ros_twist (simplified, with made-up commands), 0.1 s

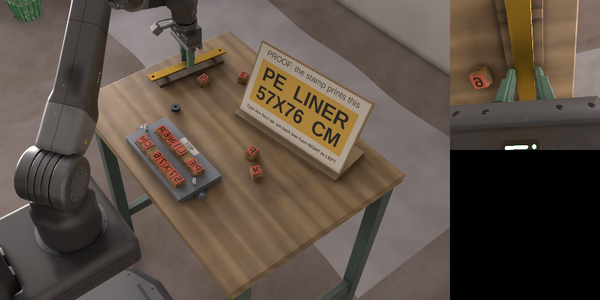R 603 325 37, 0 0 -100, 8 100 0, 29. Base. Camera -72 -790 1114, 39 53 -75, 81 -59 0

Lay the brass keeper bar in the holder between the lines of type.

twist: {linear: {x: -0.041, y: -0.050, z: 0.082}, angular: {x: -0.01, y: 0.01, z: -0.26}}
gripper: {position: 0.013}
cmd_vel: {linear: {x: 0.000, y: 0.000}, angular: {z: 0.00}}
